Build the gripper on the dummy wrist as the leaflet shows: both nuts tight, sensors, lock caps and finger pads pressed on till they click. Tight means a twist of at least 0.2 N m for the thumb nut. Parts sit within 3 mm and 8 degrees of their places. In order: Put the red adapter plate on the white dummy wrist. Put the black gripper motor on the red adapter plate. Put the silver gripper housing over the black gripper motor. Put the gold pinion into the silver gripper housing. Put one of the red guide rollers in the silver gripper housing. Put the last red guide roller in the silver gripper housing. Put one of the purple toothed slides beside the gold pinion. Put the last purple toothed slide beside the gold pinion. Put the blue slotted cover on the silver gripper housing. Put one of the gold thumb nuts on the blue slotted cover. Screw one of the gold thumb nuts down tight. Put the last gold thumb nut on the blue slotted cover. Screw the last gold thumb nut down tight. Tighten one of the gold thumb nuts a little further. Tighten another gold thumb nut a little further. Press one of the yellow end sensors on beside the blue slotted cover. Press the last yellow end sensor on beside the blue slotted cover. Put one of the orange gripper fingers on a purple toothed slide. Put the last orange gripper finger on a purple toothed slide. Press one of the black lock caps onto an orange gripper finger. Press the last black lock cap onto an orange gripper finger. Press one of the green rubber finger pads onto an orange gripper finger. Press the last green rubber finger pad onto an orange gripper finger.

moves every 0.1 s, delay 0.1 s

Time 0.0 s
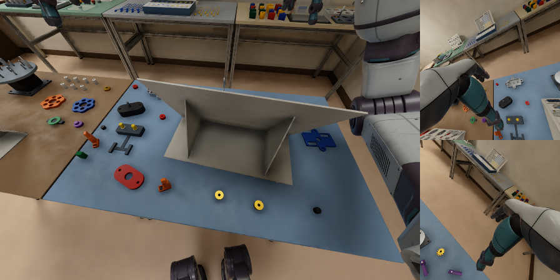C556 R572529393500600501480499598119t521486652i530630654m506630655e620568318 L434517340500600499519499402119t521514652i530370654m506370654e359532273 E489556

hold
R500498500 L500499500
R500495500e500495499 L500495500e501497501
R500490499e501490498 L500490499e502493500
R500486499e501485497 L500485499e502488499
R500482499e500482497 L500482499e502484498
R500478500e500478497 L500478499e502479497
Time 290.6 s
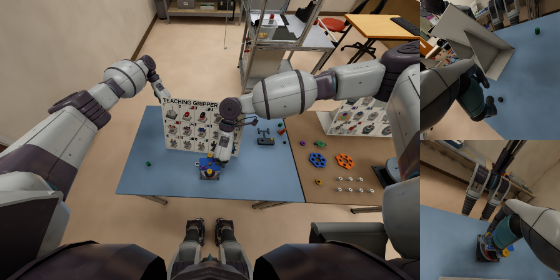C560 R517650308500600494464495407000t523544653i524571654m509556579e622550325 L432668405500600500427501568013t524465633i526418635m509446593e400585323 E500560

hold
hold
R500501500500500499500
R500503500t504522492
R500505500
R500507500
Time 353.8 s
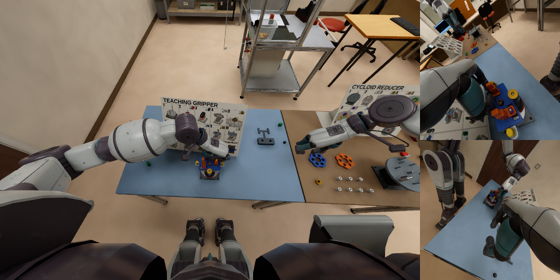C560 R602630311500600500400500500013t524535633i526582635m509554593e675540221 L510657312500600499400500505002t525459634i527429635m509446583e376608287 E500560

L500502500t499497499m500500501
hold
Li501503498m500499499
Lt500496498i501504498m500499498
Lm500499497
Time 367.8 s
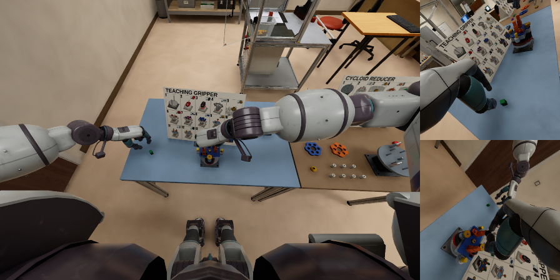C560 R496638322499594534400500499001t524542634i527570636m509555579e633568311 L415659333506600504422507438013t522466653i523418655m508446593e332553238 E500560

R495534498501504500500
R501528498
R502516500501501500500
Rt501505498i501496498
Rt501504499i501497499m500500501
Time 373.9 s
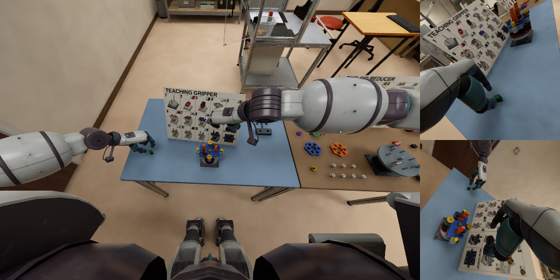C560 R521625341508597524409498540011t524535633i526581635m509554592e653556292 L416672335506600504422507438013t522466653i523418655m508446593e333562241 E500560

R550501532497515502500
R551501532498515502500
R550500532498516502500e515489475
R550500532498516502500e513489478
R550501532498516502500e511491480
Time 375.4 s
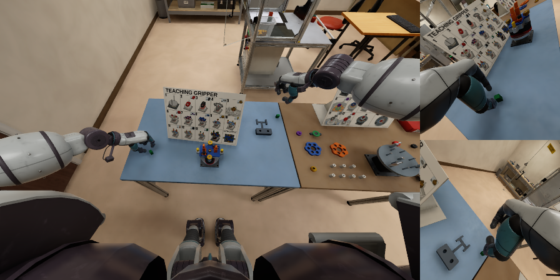C560 R601626391505600507472495596011t524535633i526581635m509554592e667548268 L416672335506600504422507438013t522466653i523418655m508446593e333562241 E500560

R545516528500516503500
R538530523500516502500e495508510
R524545514501515502500e494514511
R511551507502515502500e493519510
R502552501501513502500e493522509
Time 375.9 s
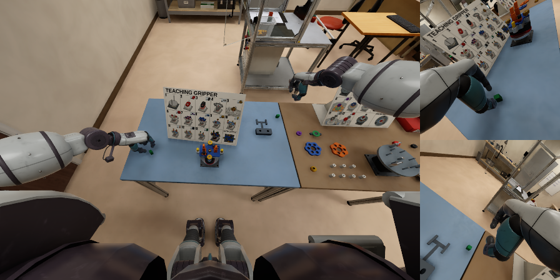C560 R617639401501600505497495600011t524535633i526581635m509554592e664553273 L416672335506600504422507438013t522466653i523418655m508446593e333562241 E500560

R499543500502511501500e493520508
R499536499501508501500e494517506
R498527499501504500500e495513505
R499515499
hold
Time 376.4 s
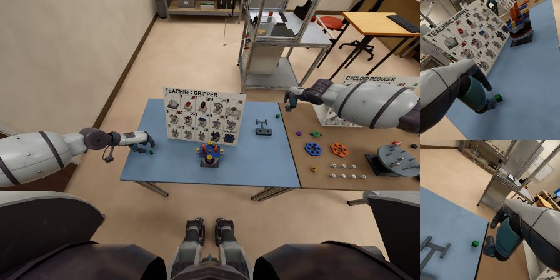C560 R618658401499600506512494599011t524535633i526581635m509554592e662561276 L416672334506600504422507438013t522466653i523418655m508446593e333562241 E500560

hold
R499500500
R499501500500501500500
hold
L501504498
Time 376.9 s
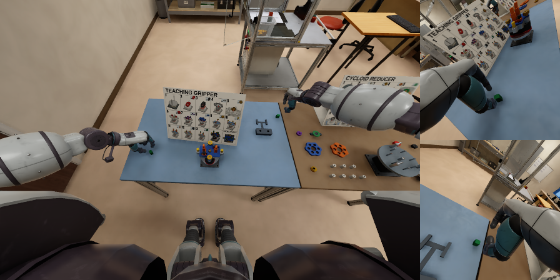C560 R617658401500600507513493599011t524535633i526581635m509554592e662561276 L416672334506600504422507438013t522466653i523418655m508446593e333562241 E500560

L503511495
L504516494
L502517496
L500512499500501500500
L500506500
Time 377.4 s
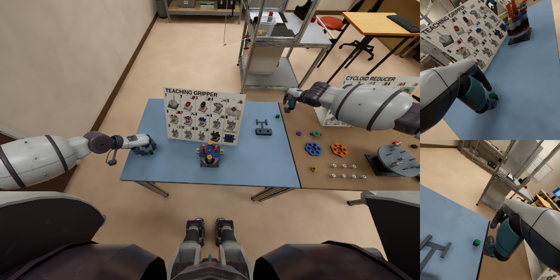C560 R617658401500600507513493599011t524535633i526581635m509554592e662561276 L417678332506600504422507438013t522466653i523418655m508446593e334565241 E500560

hold
L500500500
hold
Rt500499502i499502503
Rt501492510i498511512
Rt501477519i496529519
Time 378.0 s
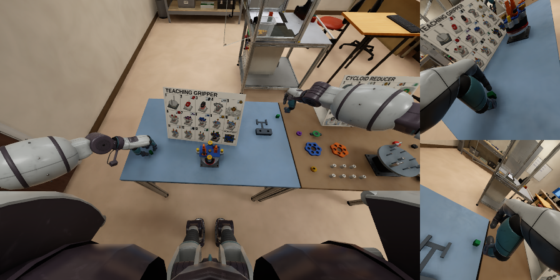C560 R617658401500600507513493599015t524533637i525585640m509554592e662561276 L417679333506600504421507439013t522466653i523418655m508446593e334566241 E500560

Rt501464518i497540514
Rt498464509i498533505
Rt497475500i500516499
Rt497487497i500507498
Rt498494498
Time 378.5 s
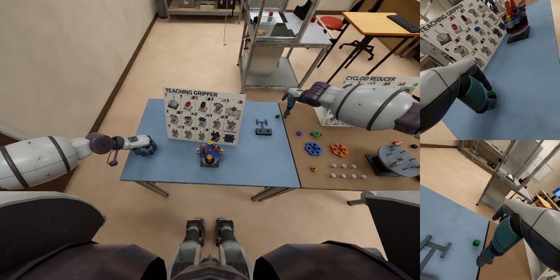C560 R617658401500600507513493599082t522488652i521628653m509554592e662561276 L417679333506600504421507439013t522466653i523418655m508446593e334566241 E500560

hold
hold
Rt500508501i500490502 Lt500496500i500503500
Rt500512501i500486502 L500501501t500494500i501505500
Rt500514501i500485502 Lt500494500
Rt500512500i500489500 Lt500495500i501505500
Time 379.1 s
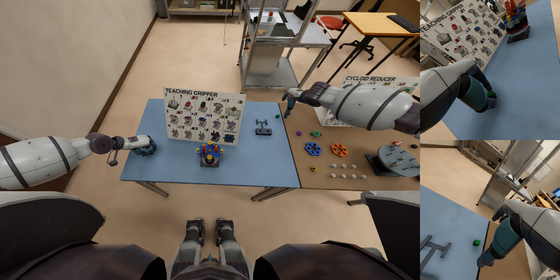C560 R617658401500600507513493599066t522498653i521616655m509554592e662561276 L417679333506600504421507439006t522461653i524422655m508446593e334566241 E500560

Rt500511500i500490500 Lt500495500i500505500
Rt500511500i500489500 Lt500495500i500505500
Rt500511500i500489500 Lt500497500i500503500
Rt500511500i500489500 Lt500492497i501508497m500500499
Rt500511500i500489500 L500499500t502483494i503516494m501500496
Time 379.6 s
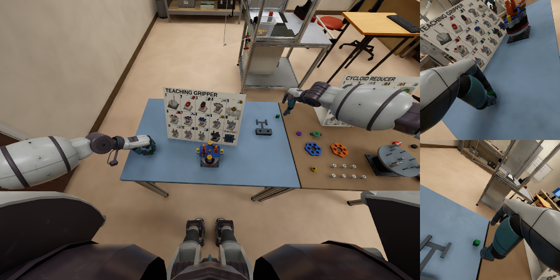C560 R617658401500600507513493599041t521515653i521599655m509554592e662561276 L417679333506600504421507439001t522457654i524426655m508446593e334566241 E500560

Rt500510500i501489500 L500496500t502476491i504522491
Rt500509500i501489500 L501483500m500500496
Rt500509500i501490500 L504471499500501500500m500500496
Rt500509500i500495500 L515461498501504500500m500500496
Rt500498500i500499500 L529460497500507500500m500500496
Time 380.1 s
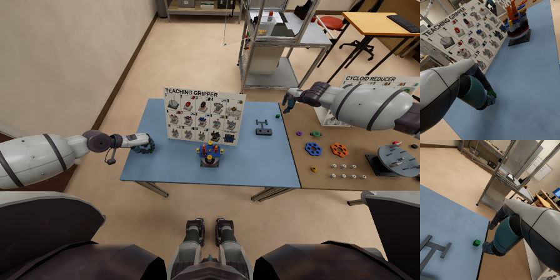C560 R617658401500600507513493599018t521530653i523584655m509554592e662561276 L419668333506600504420508440000t521456653i524428654m509446586e333561240 E500560

Rt501504499i501493499m500500499 L541464496499509500500
Rt500499500i500499500m500500501 L547469497499510500500m500500496
Rt500504500i500499500 L550473496500511500500
Rt500503501m500500501 L551474496500511500500t503477492m500500496
R500499500t500506499i501493499m500500499 L551473495500511500500e512523525
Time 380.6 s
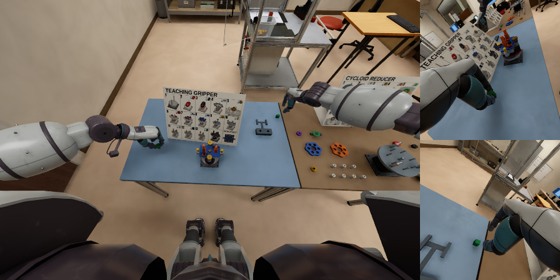C561 R617658401500600507513494599015t522532653i523582655m509554593e662561275 L443653330506600503411507455000t521456653i524428654m509445581e336567247 E500560

Rt499500500i500501500m499500500 L551473495499511500500m500499498e514524529
Rt500501500i500502500 L551473496499511500500e517525532
Rt500499501 L552475495499511500500
L551474496500511500500
L551474495500511500500
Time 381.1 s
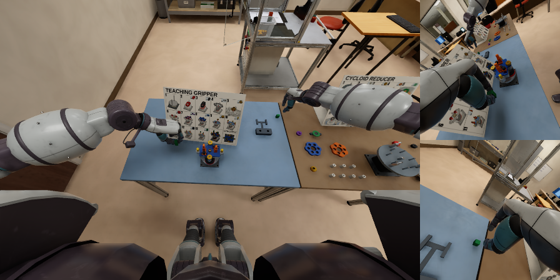C560 R617658401500600507513493599013t521534653i523582654m508554593e661561276 L469639328506600501404506474000t521455653i524427654m509445579e345581264 E500560

L551475495500511500500
L549478495500510500500
L544489496499509500500
L536501497499508500500
L521514498499506500500
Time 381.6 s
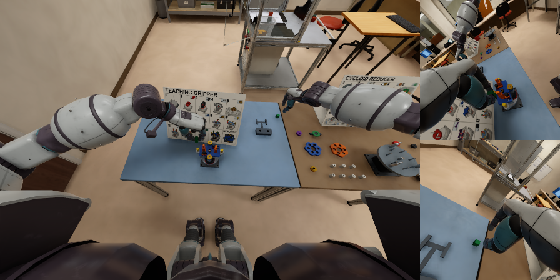C560 R617659401500600507513494599013t521534654i523582654m508554593e661561276 L492632326506600499401506491000t521455653i524427654m509445579e360593283 E500560

L508518500
L501513500500501499500
L499505499
hold
Lt504478492
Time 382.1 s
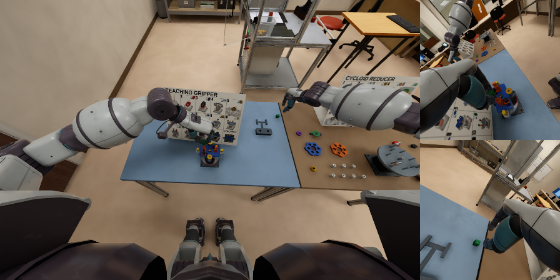C560 R617658401500600507513493599013t521534654i523582654m508554593e662561276 L494637326506600499400506494000t521455653i524427654m509445579e363595284 E500560

hold
hold
hold
hold
L499502500500498499500
L498505501500496497500
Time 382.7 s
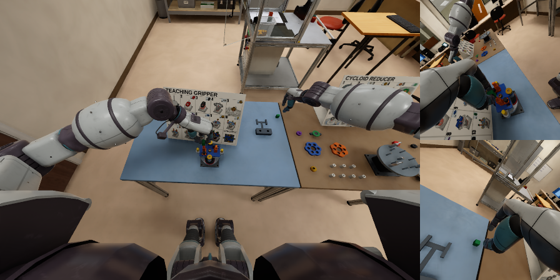C560 R617658401500600507513493599013t521534654i523582654m508554593e661561276 L494637326507600499401507493000t522456653i524428654m509445579e362595283 E500560

L498506501500496496500
L499504501
L500503500
L500503500
L500503500
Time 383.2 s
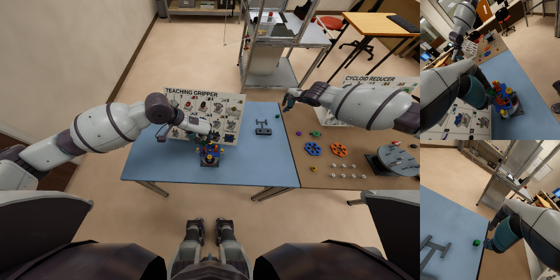C560 R617659401500600507513493599013t521534654i523582654m508554593e661561276 L494640326510599499401510489000t522456653i524428654m509445579e361596280 E500560

L500502500
L500503500
L499504500
L499505500
L499505500
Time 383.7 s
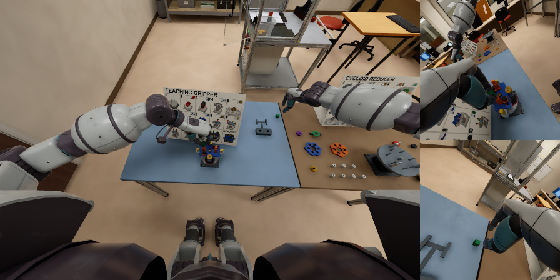C560 R617659401500600507513493599013t521534654i523582654m508554593e661561276 L494641326510599499401510489000t522456653i524428654m509445579e361597279 E500560

L499505500
L499505500
L499506499
L499506499
L499505500
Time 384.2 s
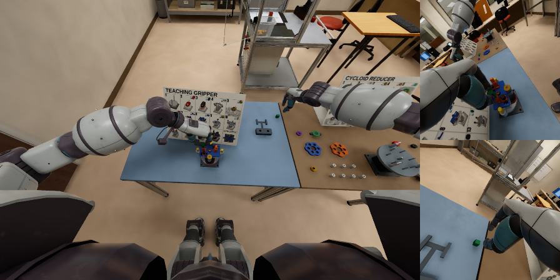C560 R617659401500600507513493599013t521534654i523582654m508554593e661561276 L493644326510599499401510489000t522456653i524428654m509445579e361597278 E500560

hold
L500502500
L500502500
L500502500
hold
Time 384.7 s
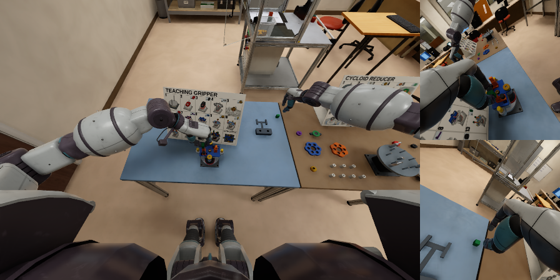C560 R617659401500600507513493599013t521534654i523582654m508554593e661561276 L493645326510599499401510489000t522455653i524428654m509445579e361598278 E500560

L500502500
hold
L499503500
L499502500
L500500500
L500500500
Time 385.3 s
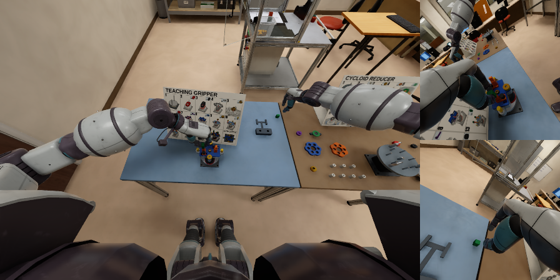C560 R617659401500600507513493599013t521534654i523582654m508554593e661561276 L493645326511599499401510489000t522455653i524428654m509445579e361598278 E500560

Lt504477491
hold
hold
hold
hold
R500502500 Lt504479492i503520492
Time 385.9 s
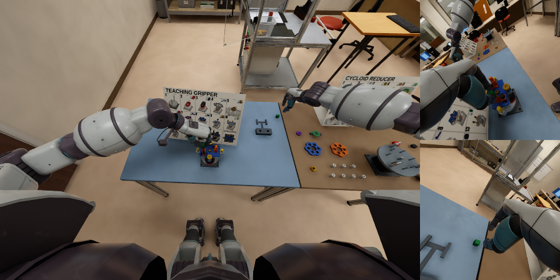C560 R617659401500600507513493599013t521534654i523582654m508554593e661561276 L493645326510599499401510489000t522455653i524427654m509445579e361598278 E500560

R500513500 Lt502490497i501510497
R499524500 Lt500499500i501500500
R499528499 Lt499500500i500499500
R500523500501500500500 L500499501t500501500
R501513500 L500497500i500500499
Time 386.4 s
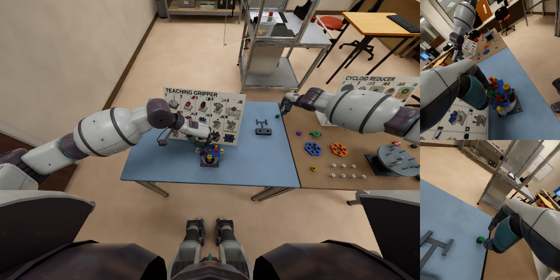C561 R617668401500600507513493599013t521534654i523582654m508554593e659566277 L493645326510599499401510489002t522457653i524425655m509445579e361598278 E500560

R500505500 L500493500t500501500i500499500
L500486500t500505499i499495500m500500501
L499480500t500509499i499492500m500501506
L498474499t500507500i499494500m500501505
L493470499499500501500t500503500i500498500m500501509
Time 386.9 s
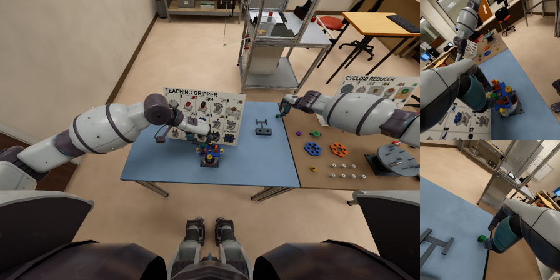C560 R617670401500600507513493599013t521534654i523582654m508554593e659566278 L493637326510599499401510489013t522465653i523418654m509446583e360595279 E500560

L478473496499501501500m500500505
L461480493500502502500i500501500m500499505
L448490491500502502500m500500503
L445497490500502502500m500500504
L444501491499502502500
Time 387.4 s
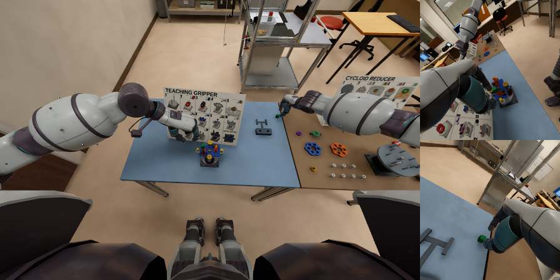C560 R617669401500600507513493599013t521534654i523582654m508554593e659566278 L471628322507600499401507492013t522465653i523419655m509446591e347580268 E500560

L445502491499502502500
L445501492500502502500
L445502491500502502500
L445501491499502502500
L445501491499502502500
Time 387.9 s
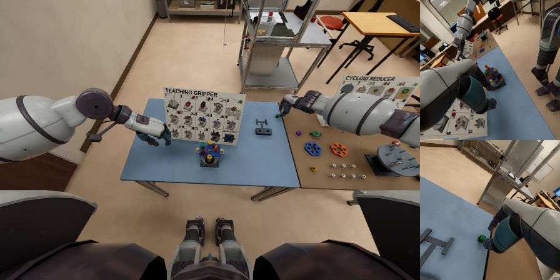C560 R617670401500600507513493599013t521534654i523582654m508554593e659566278 L445629318505600499400505495013t522465653i523419655m509446592e334559248 E500560

L445501491500502502500
L445501491500502502500
L447501491500502502500
L449501491499502502500
L454501492499502502500
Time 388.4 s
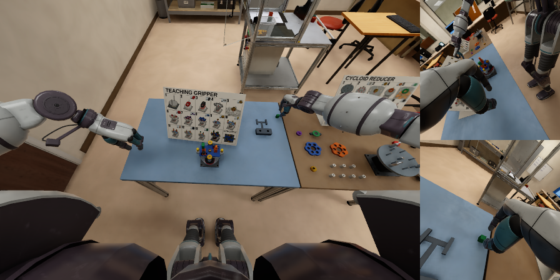C560 R617670401500600507513493599013t521534654i523582654m508554593e659566278 L415629313502600500400502498013t522465653i523419655m509446592e330536232 E500560

L460501493
L469502495500501502500
L476501497
L488500498
hold
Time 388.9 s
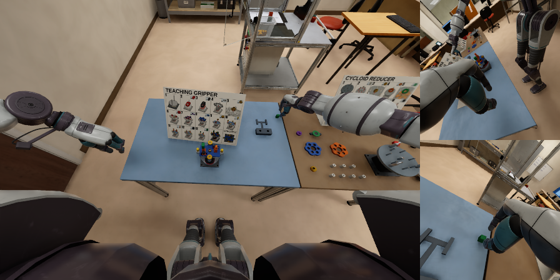C560 R617670401500600507513493599013t521534654i523582654m508554593e659566278 L402629311500600500400500500013t522465653i523419655m509446592e330527227 E500560

L500500500
hold
R500501500
R498509500
R496517500
R496520499500501499500
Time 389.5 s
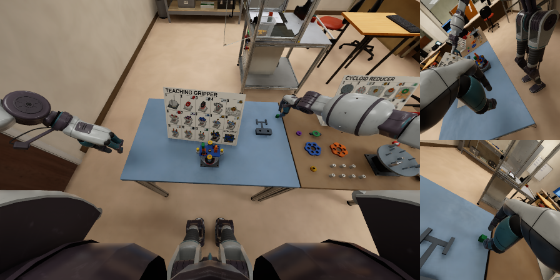C560 R616674401500600507513493599013t521534654i523582654m508554593e658568279 L402629311500600500400500500013t522465653i523419655m509446592e330527227 E500560

R499516500
R500510500
hold
hold
hold
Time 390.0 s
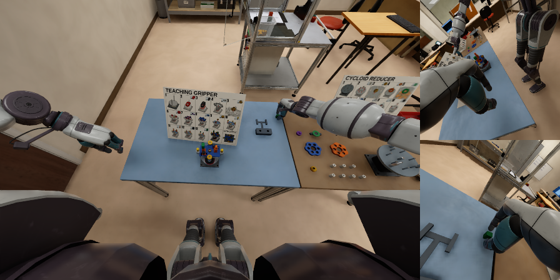C560 R616677401501600507513493599013t521534654i523582654m508554593e657571279 L402629311500600500400500500013t522465653i523419655m509446592e330527227 E500560

R500500500t500504500
Rt500507500i500497501
hold
Rt500506499i500496500
Rt500505500i501494500
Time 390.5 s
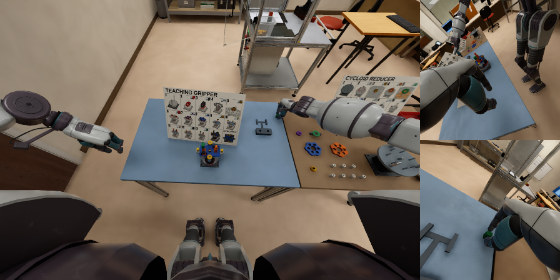C560 R616677401501600507513493599005t522541653i523579655m508554593e657571279 L402629311500600500400500500013t522465653i523419655m509446592e330527227 E500560

Rt500505500i501493500m501500500
hold
Rt500504498i500495498
Rt501513495i502488495m500500497
Rt502521492i503480492m500499496
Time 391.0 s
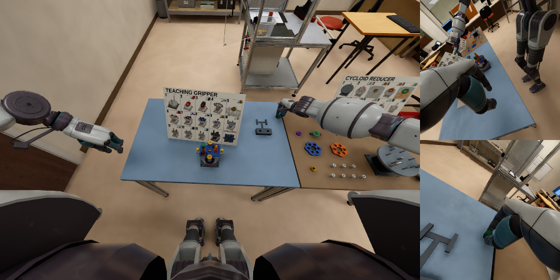C560 R616677401501600507513493599000t522544653i524573654m509554592e657571279 L402629311500600500400500500013t522465653i523419655m509446592e330527227 E500560

Rt503523492i504478492m500499496
Rm500500496
Rm500500496
Rt503522492i503479492m500500496
Rm500500496
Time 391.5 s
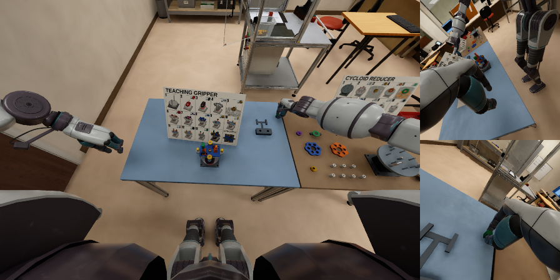C560 R616677401501600507513493599000t521545653i524573655m509554585e657571279 L402629311500600500400500500013t522465653i523419655m509446592e330527227 E500560

hold
Rm500500496
R500498500
R500495500e502494501
R500483500m500501498e504488499 Le500504499
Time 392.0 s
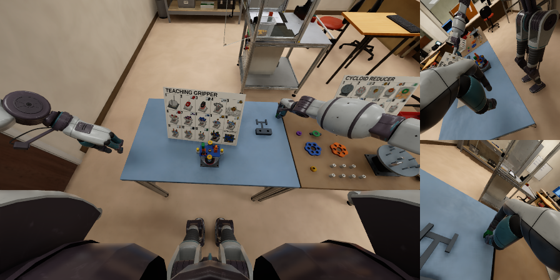C560 R616676401501600507513493599000t521545653i524573654m509554581e657570279 L402629311500600500400500500013t522465653i523419655m509446592e330526226 E500560

R499470499500499500500
R495456498500495500500
R490453492499489500500m500501499
R479455485499485501500
R469462478499483501500
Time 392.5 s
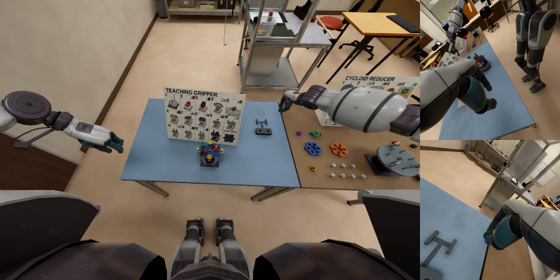C560 R610655397500600508498492600000t521545653i524573654m509556579e662560274 L402629311500600500400500500013t522465653i523419655m509446592e330528227 E500560

R460474472499483501500e509483488
R456481470500482501500e507487491
R454485468499482501500e505490492
R454486467499482501500e503493494
R454484468499482501500e502493496
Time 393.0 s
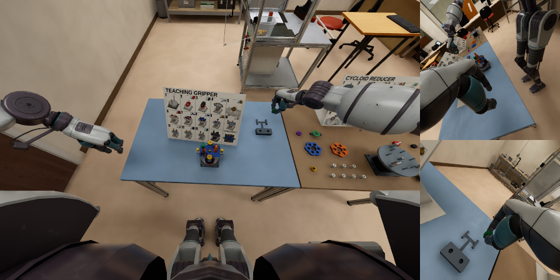C560 R588645382498600508468492594000t521545653i524573654m509556579e666554269 L402629311500600500400500500013t522465653i523419655m509446592e330528226 E500560

R454487467499482501500e501495499
R453486468499482501500e501495501
R453486468499482501500e499496504
R453486468499482501500e498497506
R453486468499482501500e497497508
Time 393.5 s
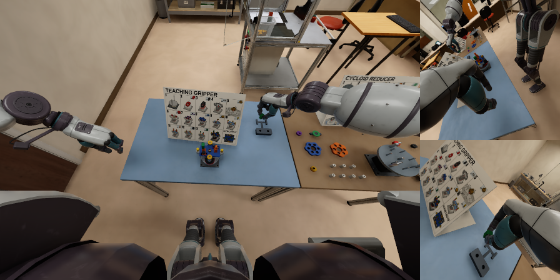C560 R565637365496600506440492580000t521545653i524573654m509556579e666552269 L402629311500600500400500500013t522465653i523419655m509446592e330527226 E500560

R453486467499482501500e496498511
R453486467499482500500e494499514
R454486468499483500500e493499517
R453485469499482501500
R453487468499482501500
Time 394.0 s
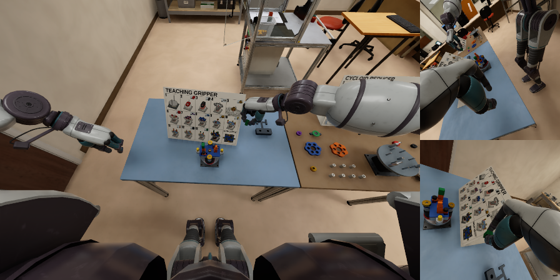C560 R543631350494600505421493560000t521545653i524573654m509556579e663551276 L402629311500600500400500500013t522465653i523419655m509446592e330528226 E500560

R453485468499482501500
R454485468499482500500
R454487468499482500500e482499531
R454490469499483501500e479500534
R457496471499484501500e477503534
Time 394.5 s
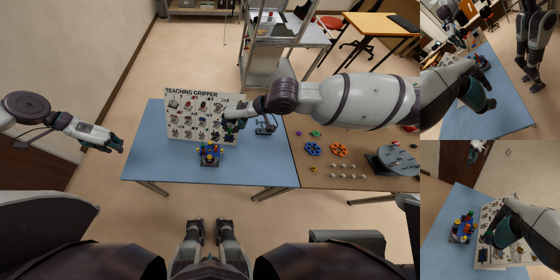C560 R518624332493600502405493530000t521545653i524573654m509556579e655551291 L402629311500600500400500500013t522465653i523419655m509446592e330528226 E500560

R466512476499485501500e479510528
R478522485500487500500
R490527493500492500500
R497524497
R501513500
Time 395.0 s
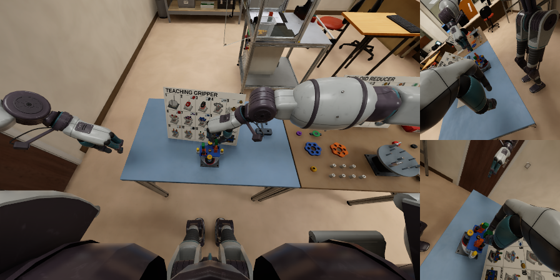C561 R509634326493600501401493516000t521545653i524573654m509556579e647557300 L402629311500600500400500500013t522465653i523419655m509446592e330527226 E500560

R501505499
hold
Rt504523491i504480492
hold
hold
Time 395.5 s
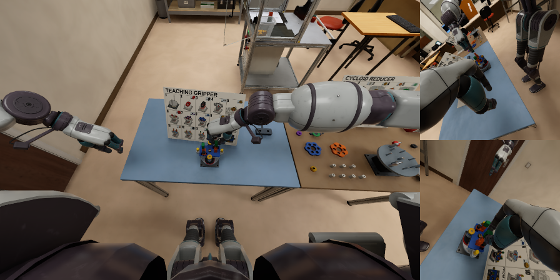C560 R510635326493600501402493516000t522545653i525573655m509556579e648558300 L402629311500600500400500500013t522465653i523419655m509446592e330527226 E500560

R500500500500500501500
R501502500500501503500
R502505499500501505500
R503506499500501506500
R502505499
